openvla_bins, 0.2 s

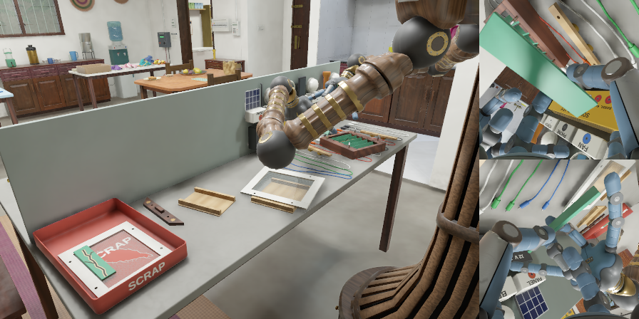R 375 -208 1421, -55 82 -12, -53 -46 -71, 22, tips 0 -21 179, 146 0 158, 0 20 179, -146 0 157. L 312 -151 1424, 55 45 71, -51 85 -15, 35, tips 0 26 179, 124 0 172, 0 -28 179, -134 0 168. Base. Camera 1397, -3 -92 -39

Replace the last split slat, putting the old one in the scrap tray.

121 140 126 128 129 127 28 128 128 128 128 128 128 128 128 128 128 128 128 128 128 128 128 128 128 26 128 128 128 128 128 128 128 128 128 128 128 128 128 128 128
